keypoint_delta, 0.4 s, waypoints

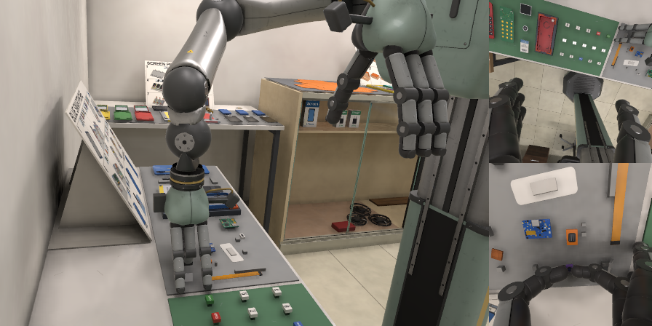R -77 409 672, 1 100 0, 32 0 -95, 3, tips 0 -12 129, 23 89 140, 0 9 131, -23 89 140. L 164 92 481, 0 100 0, -45 0 90, 126, tips 0 76 145, 23 -74 147, 0 -74 147, -23 -74 147. Base. Camera 1282, 3 30 95, 100 -9 0

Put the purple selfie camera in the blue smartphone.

R500482499501500496498500505t500504498i500495502m500494497r500502499 L500500500500500500500500500 B500500500
